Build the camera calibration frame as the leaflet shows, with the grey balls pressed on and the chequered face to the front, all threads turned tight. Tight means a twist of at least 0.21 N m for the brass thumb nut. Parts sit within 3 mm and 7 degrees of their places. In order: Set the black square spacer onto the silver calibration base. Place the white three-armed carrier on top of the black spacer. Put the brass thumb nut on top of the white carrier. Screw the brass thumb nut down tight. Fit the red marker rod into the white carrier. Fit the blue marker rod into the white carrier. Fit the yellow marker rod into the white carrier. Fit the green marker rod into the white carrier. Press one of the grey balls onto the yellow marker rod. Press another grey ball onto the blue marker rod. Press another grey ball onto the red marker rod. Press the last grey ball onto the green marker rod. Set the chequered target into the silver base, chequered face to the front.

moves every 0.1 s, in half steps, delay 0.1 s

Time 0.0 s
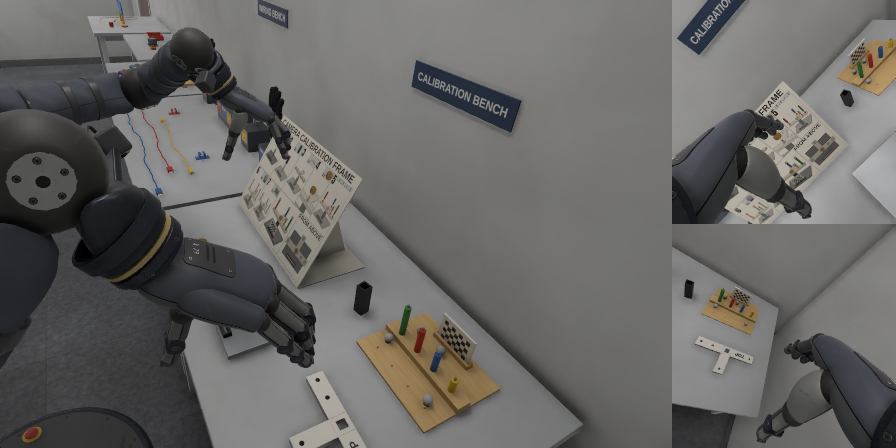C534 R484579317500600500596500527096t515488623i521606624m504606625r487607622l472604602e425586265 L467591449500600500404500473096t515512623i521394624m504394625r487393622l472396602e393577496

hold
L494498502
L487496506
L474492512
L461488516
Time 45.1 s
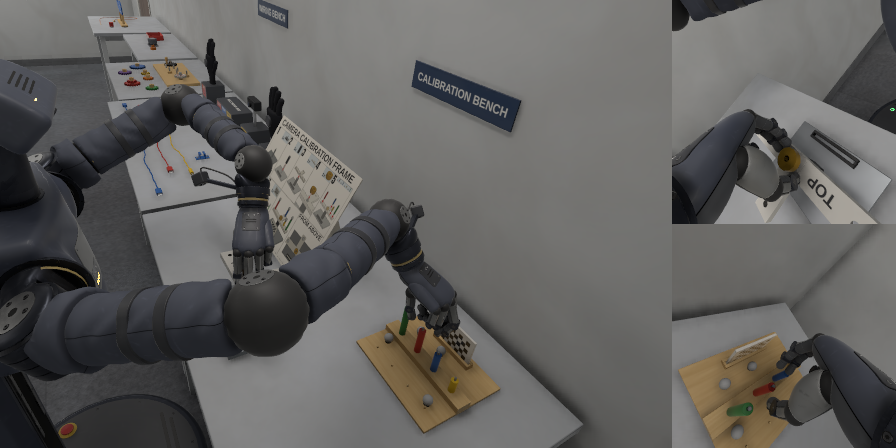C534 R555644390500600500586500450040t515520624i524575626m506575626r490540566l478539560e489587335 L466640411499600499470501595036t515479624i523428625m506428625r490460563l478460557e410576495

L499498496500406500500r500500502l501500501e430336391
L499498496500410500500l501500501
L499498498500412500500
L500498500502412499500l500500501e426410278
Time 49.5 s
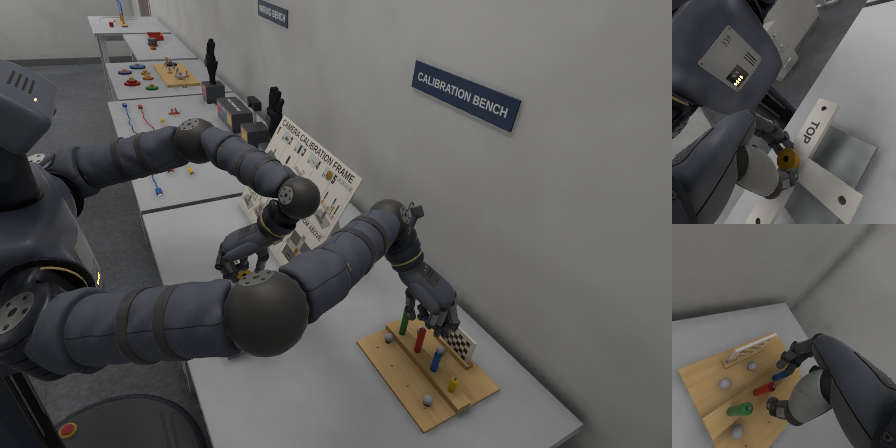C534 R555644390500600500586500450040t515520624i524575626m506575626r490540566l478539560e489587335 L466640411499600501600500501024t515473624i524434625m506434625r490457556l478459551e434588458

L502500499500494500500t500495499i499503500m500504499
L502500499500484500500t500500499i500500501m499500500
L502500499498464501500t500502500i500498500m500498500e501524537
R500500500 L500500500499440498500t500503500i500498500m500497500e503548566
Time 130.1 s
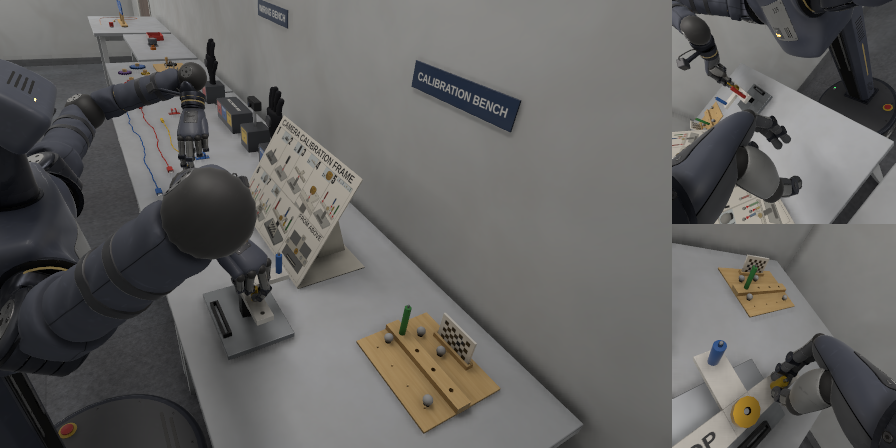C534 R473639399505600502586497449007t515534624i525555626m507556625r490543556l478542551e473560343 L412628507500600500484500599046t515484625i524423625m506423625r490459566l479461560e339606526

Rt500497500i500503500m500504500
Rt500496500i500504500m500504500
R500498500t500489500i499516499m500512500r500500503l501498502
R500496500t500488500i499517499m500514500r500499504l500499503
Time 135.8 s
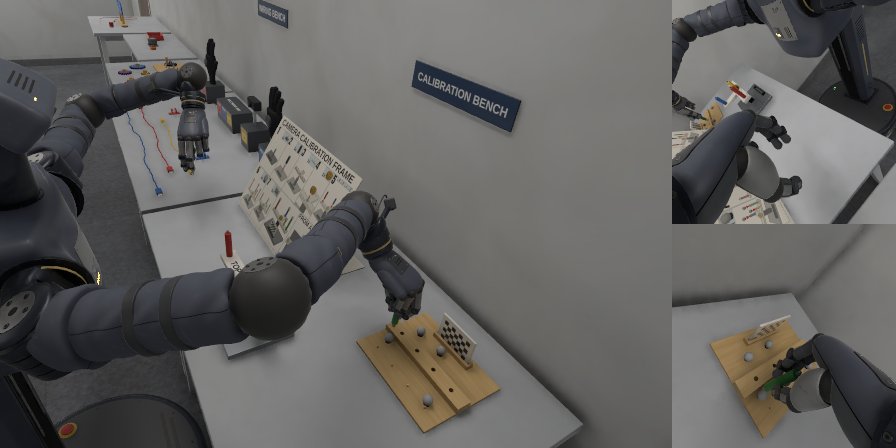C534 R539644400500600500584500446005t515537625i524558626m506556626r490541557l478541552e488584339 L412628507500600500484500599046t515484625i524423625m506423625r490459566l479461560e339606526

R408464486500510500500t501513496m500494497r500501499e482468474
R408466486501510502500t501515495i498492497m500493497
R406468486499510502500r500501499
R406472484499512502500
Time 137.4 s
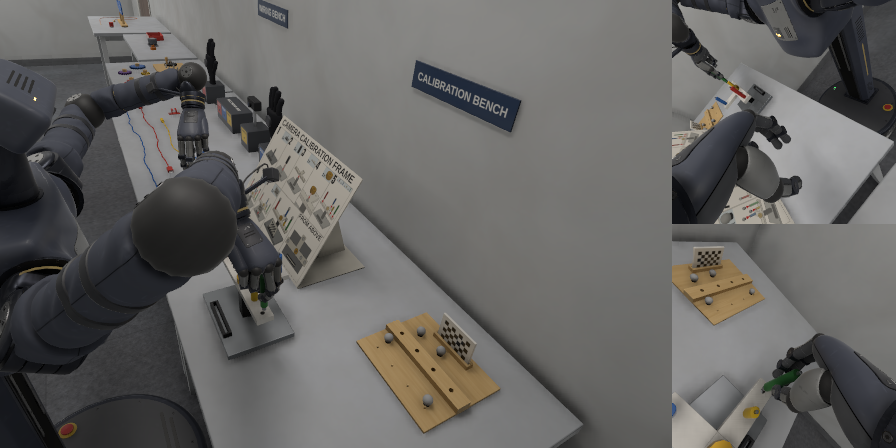C534 R478630391500600500570500429005t515537625i524558625m507556626r490543556l478542551e470558334 L412628507500600500484500599046t515484625i524423625m506423625r490459566l479461560e339606526

hold
hold
R498504501495500497500
R494506502493500496500
R494508502
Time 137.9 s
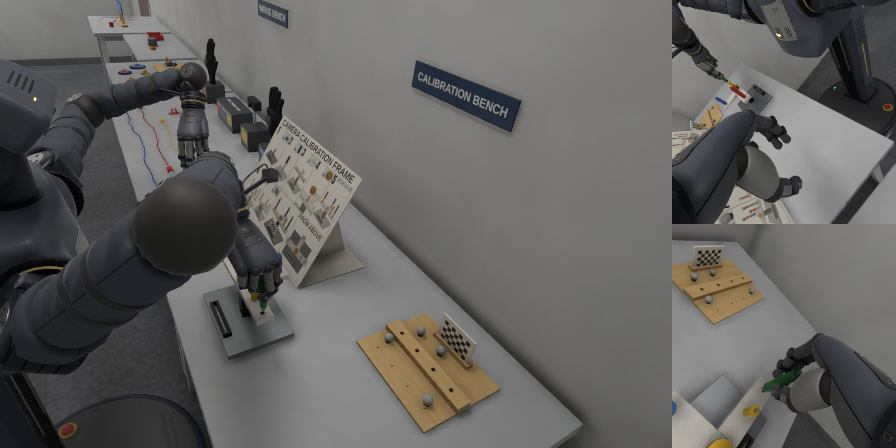C534 R478631391501600498570498429005t515537625i524558625m507556626r490543556l478542551e470557336 L412628507500600500484500599046t515484625i524423625m506423625r490459566l479461560e339606526

R498510501498500499500
R499514498
R502516499
R500514500
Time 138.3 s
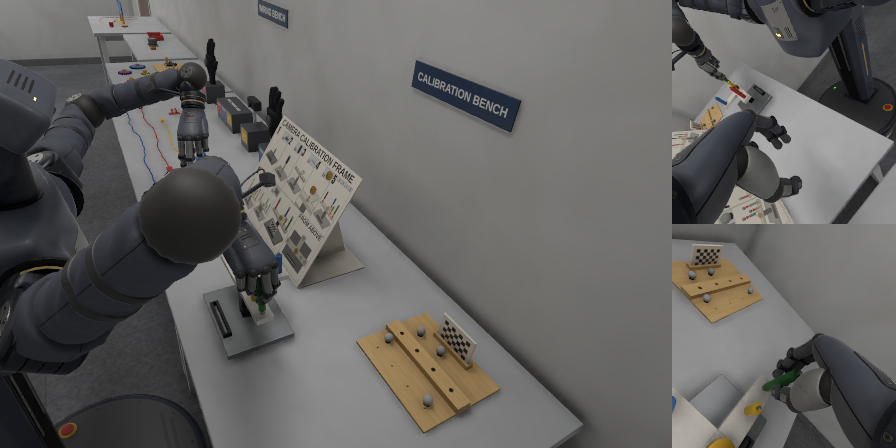C534 R477633391502600496570496429005t515537625i524558625m507556626r490543556l478542551e471558338 L412628507500600500484500599046t515484625i524423625m506423625r490459566l479461560e339606526

R500510500
R500506500
hold
hold
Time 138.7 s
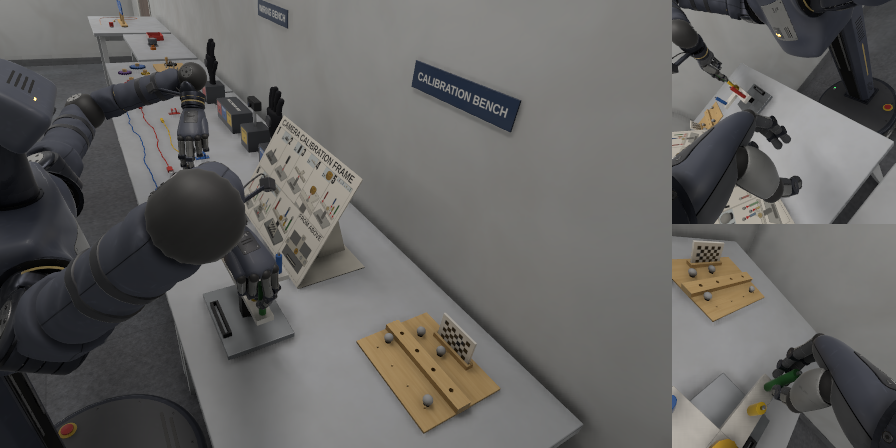C534 R477635391502600496570496429005t515537625i524558625m507555626r490543556l478542551e472558339 L412628507500600500484500599046t515484625i524423625m506423625r490459566l479461560e339606526

R500504500t500510497i498493498m500495498
Rt500504499i499498499m500498499
Rt500499500i500501500m500501500
Rt500498500i500502500m500502500
Rt500497500i500503500m500503500
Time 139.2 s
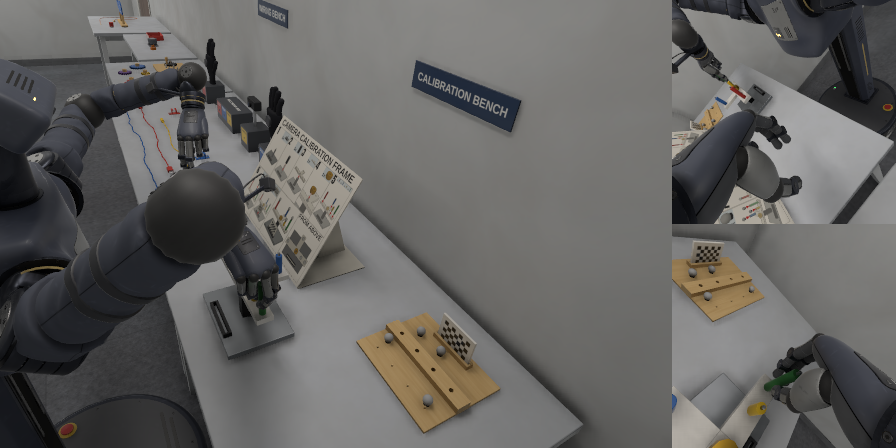C534 R477635391502600496570496429008t515535625i524559626m507556626r490543556l478542551e472558339 L412628507500600500484500599046t515484625i524423625m506423625r490459566l479461560e339606526

R500500500t500496500i500504500m500504500
R500496500t500489500i500511500m500514500r500498504l501498502
R499490498t500484500i500516500m500518500r500499504l500499503
R499478498i500511500r500498507l500498506
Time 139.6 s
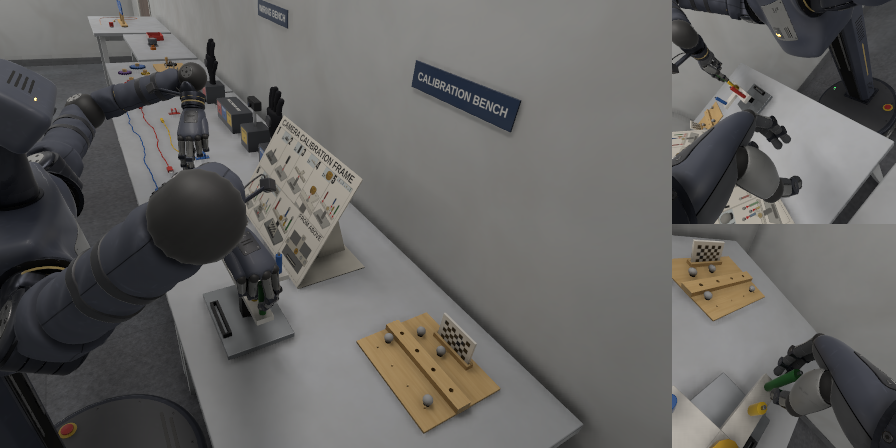C534 R477635391502600496570496429025t515527625i524568626m507567626r490541558l478541552e471558338 L412628507500600500484500599046t515484625i524423625m506423625r490459566l479461560e339606526

R500464500l500499504
R500444500r500500504
R506436500500502500500r500500502l501500502
R537458506500508500500r500500502
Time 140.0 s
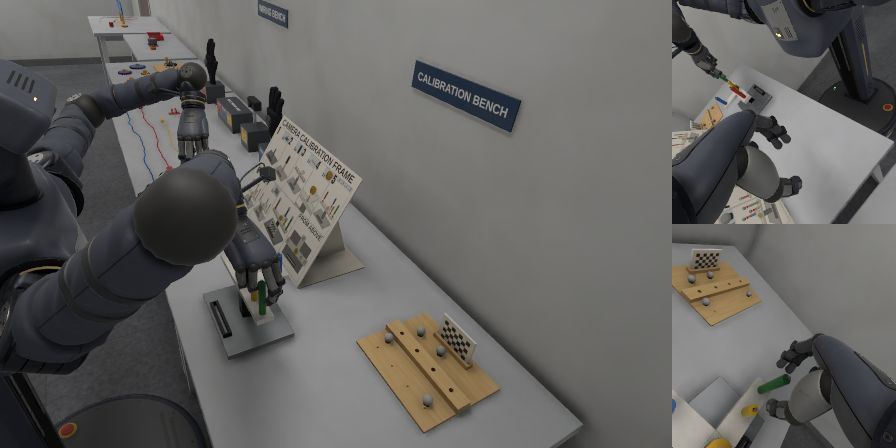C534 R477626391502600496570496429044t515517625i524576626m507577626r490541564l478539557e468556335 L412628507500600500484500599046t515484625i524423625m506423625r490459566l479461560e339606526

R574492509500514500500m500499500l500500502
R597524511502518501500r500500501e527526515
R603542511502520501500l500500501e532530522
R601550512502520499500e534534530
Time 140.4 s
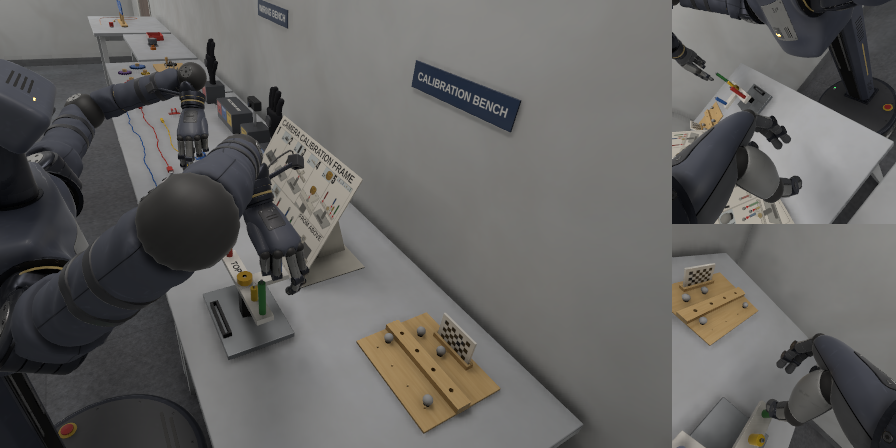C534 R493625393500600497562497421044t515517625i524576626m507576626r490540566l478539559e473560337 L412628507500600500484500599046t515484625i524423625m506423625r490459566l479461560e339606526

R600552512501520498500
R598554513501520498500
R598558513502520499500
R597560511502520499500
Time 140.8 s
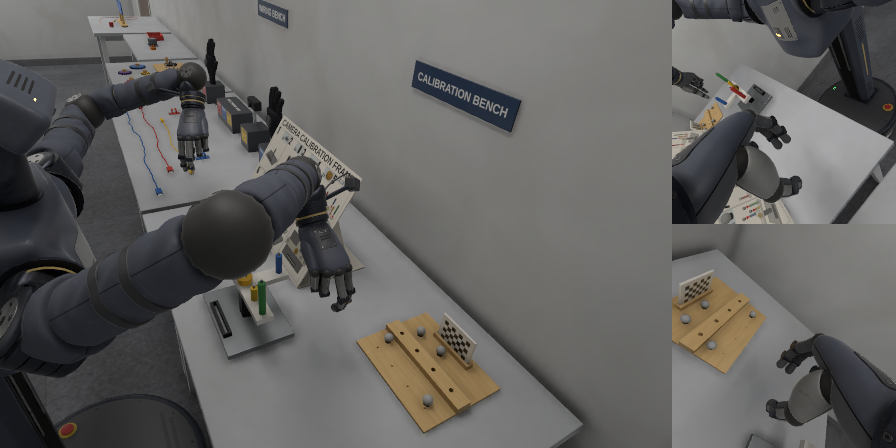C534 R514636395500600498549498413044t515517625i524576626m507576626r490540566l478539559e481569345 L412628507500600500484500599046t515484625i524423625m506423625r490459566l479461560e339606526

R595560511504518499500e529548548
R583556511503516497500
R570552511501514498500
R555546509501512498500
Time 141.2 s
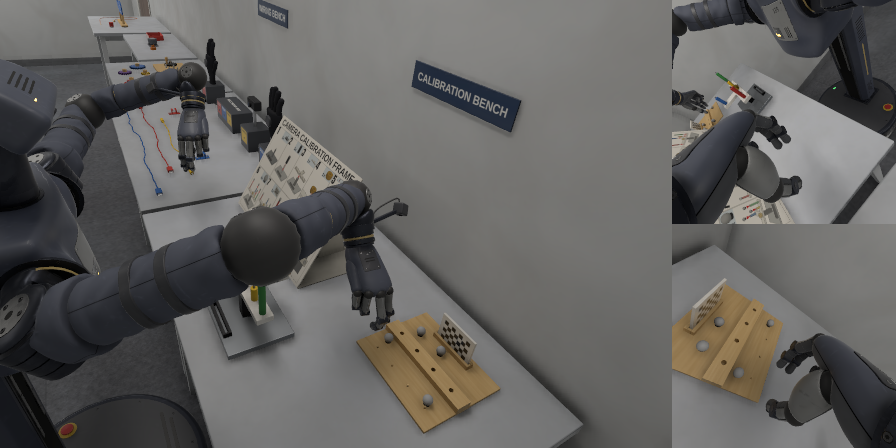C534 R533648397500600499537499407044t515517625i524576626m507576626r490540566l478539559e487580355 L412628507500600500484500599046t515484625i524423625m506423625r490459566l479461560e339606526

R541538505502510499500
R524528503502508499500e512534511
R511518503e511528503
R504510501
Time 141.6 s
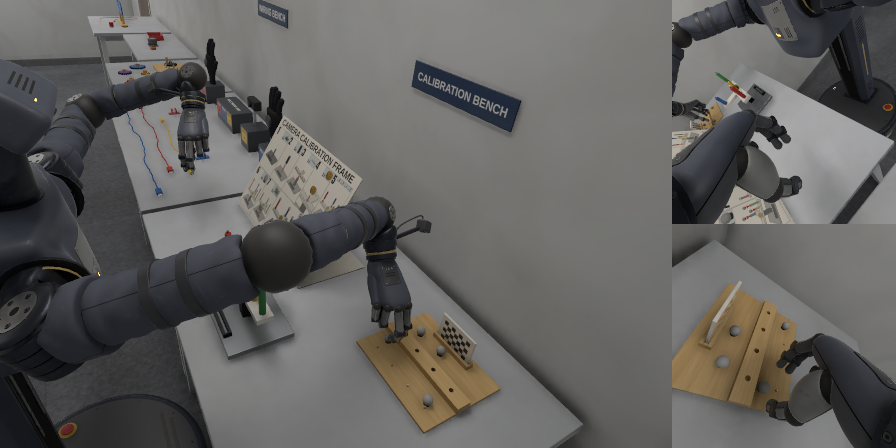C534 R541656398499600500531500405044t515517625i524576626m507576626r490540566l478539559e489587359 L412628507500600500484500599046t515484625i524423625m506423625r490459566l479461560e339606526

hold
hold
hold
R499510498t500506500i500494500m500494500
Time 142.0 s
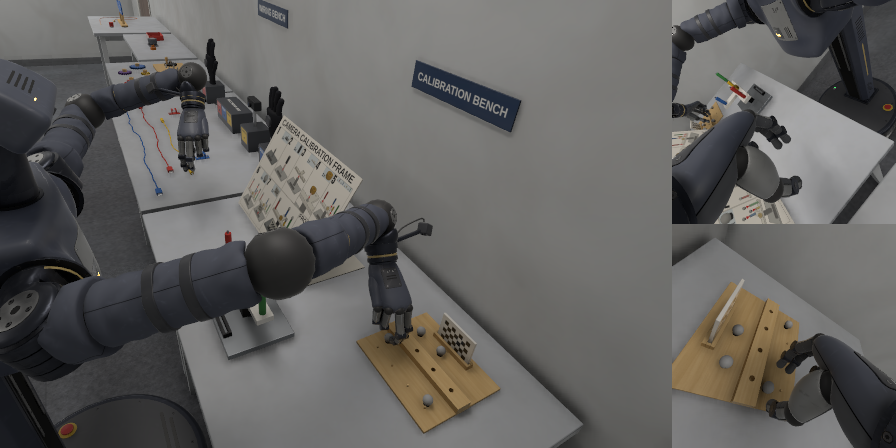C534 R541657398500600500531500405044t515517625i524576626m507576626r490540566l478539559e490588359 L412628507500600500484500599046t515484625i524423625m506423625r490459566l479461560e339606526

R499520498
R500526500t500506500i500494500m500494500
R500526500t500506500i500494500m500494500
R500522500t500505500i500494500m500494500
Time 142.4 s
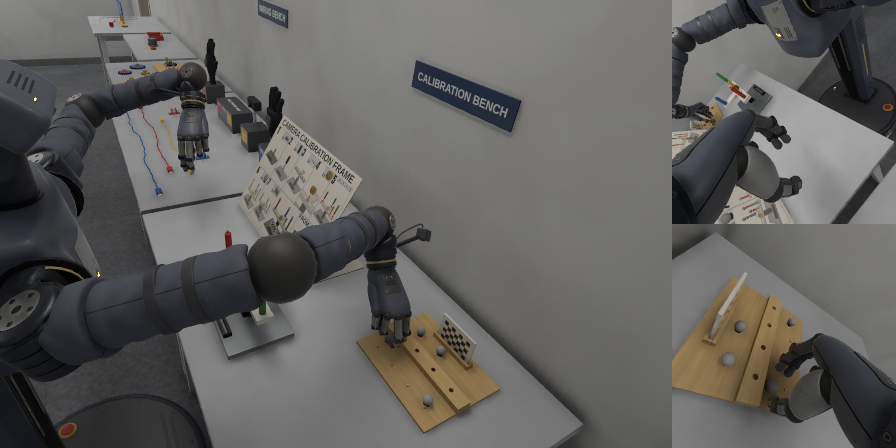C534 R541662398500600500531500405029t515524625i524568626m507568626r490540566l478539559e490590359 L412628507500600500484500599046t515484625i524423625m506423625r490459566l479461560e339606526

R500516500t500506500i499494500m500494500
Rt500506500i499494500m500494500
Rt500506500i500494500m500494500
Rt500506499i500494499m500494499
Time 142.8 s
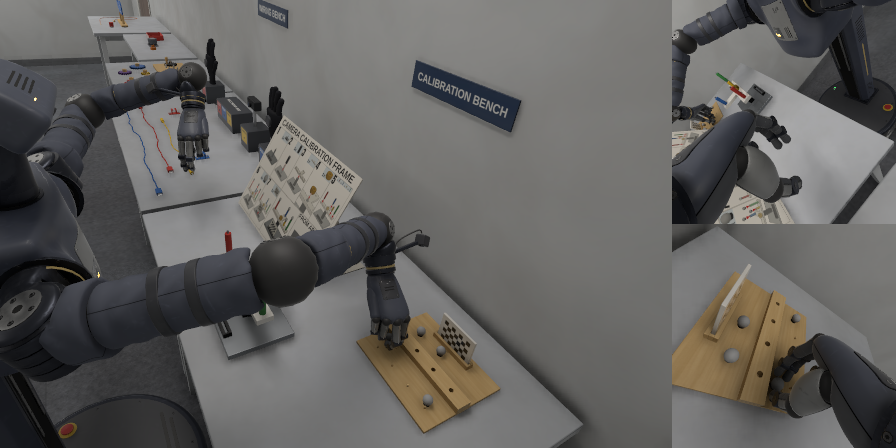C534 R541664398500600500531500405015t515531625i524561626m507560626r490540566l478539559e491591359 L412628507500600500484500599046t515484625i524423625m506423625r490459566l479461560e339606526

Rt500502499i500497499m500494499
Ri500499499m500496499
Rt501509498i499496499
Rt501516495i499493498m499496497r500500497l501500497
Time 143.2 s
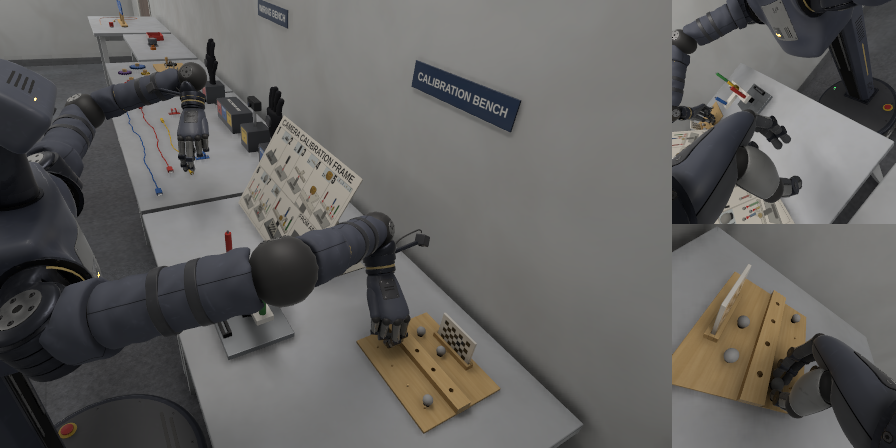C534 R541664398500600500531500405012t515531625i524559625m507557626r490540566l478539559e491591359 L412628507500600500484500599046t515484625i524423625m506423625r490459566l479461560e339606526

hold
Rt501514496m499495497r500500497
Rt502512497i498492498r500500497l501500498
Rl500500498
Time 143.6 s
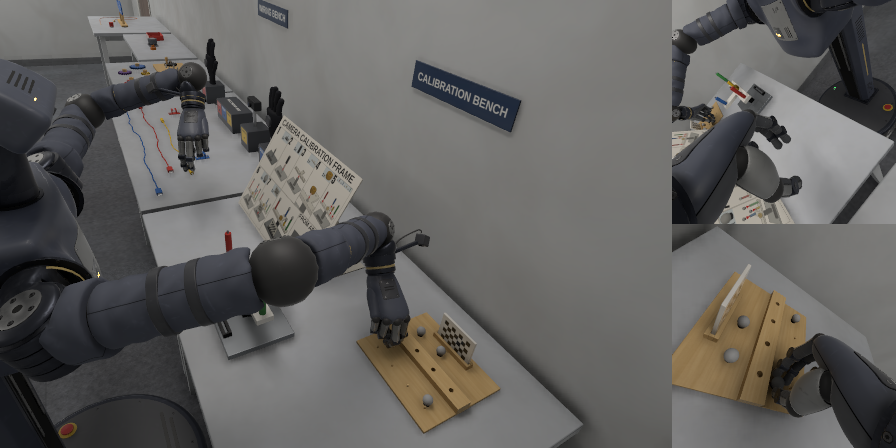C534 R541664398500600500531500405009t514534624i525559626m506556624r490540562l479539556e491591359 L412628507500600500484500599046t515484625i524423625m506423625r490459566l479461560e339606526

Ri498492497r500500497l500500498
Ri498491497r500500497l500500498
R500496500
R498490501t502513496m500496499r500501498l500501498
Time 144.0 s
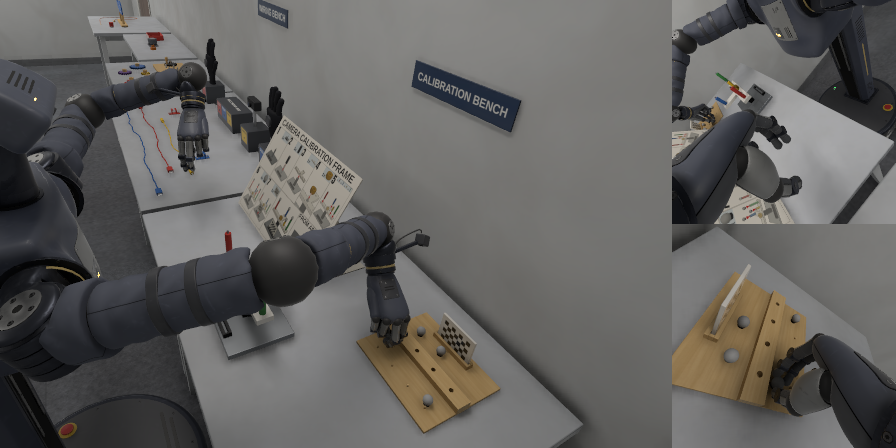C534 R541663398500600500531500405009t514534624i524559626m506556624r491540559l479540553e491591359 L412628507500600500484500599046t515484625i524423625m506423625r490459566l479461560e339606526

R494478500500496500500
R483468499500492500500t503514496r499501498l500501498
R466460500500484500500i498490496r499501499l500501499
R449458498500476500500l500501499e485454463
